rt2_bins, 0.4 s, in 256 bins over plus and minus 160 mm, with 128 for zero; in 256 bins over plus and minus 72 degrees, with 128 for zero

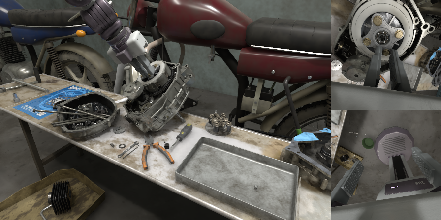R 306 43 493, 0 0 -100, 0 -100 0, 104. L 429 661 183, 59 10 -80, 68 -60 43, 17. Camera 287 14 406, 25 85 -47, 96 -29 0

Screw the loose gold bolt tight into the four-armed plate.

0 128 128 128 128 128 128 0 128 128 129 79 137 196 214
